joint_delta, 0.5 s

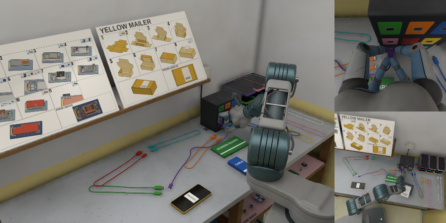R joints 11 67 50 95 -40 5 90, 535 -482 57, 70 -23 -68, -68 -52 -52, 21, tips 0 -30 158, 30 0 157, 0 10 153, -10 0 155. Torso joints 580. Base. Camera 37 814 854, 48 -74 -47, -85 -53 -1

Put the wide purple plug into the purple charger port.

R503483512480504495513485t500501501i500500500m500490494r510500495 B500500500
